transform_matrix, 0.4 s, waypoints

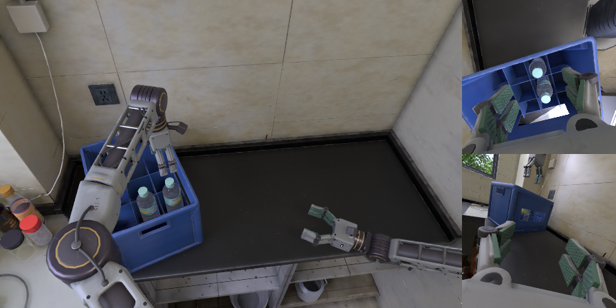R 550 -75 148, 51 86 1, 86 -51 -1, 88. L 704 383 352, 0 -1 -100, -95 -31 0, 85. Camera 55 265 1088, 66 -9 -75, -12 -99 1
right matrix: -0.002 0.860 0.510 0.550 -0.014 -0.510 0.860 -0.075 1.000 -0.005 0.013 0.148; gripper: 0.088
left matrix: 0.310 -0.951 0.002 0.704 -0.951 -0.310 -0.010 0.383 0.010 0.001 -1.000 0.352; gripper: 0.085

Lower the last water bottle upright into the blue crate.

right matrix: -0.002 0.860 0.511 0.550 -0.013 -0.511 0.860 -0.075 1.000 -0.005 0.012 0.148
left matrix: 0.310 -0.951 0.002 0.705 -0.951 -0.310 -0.010 0.383 0.010 0.001 -1.000 0.377; gripper: 0.090
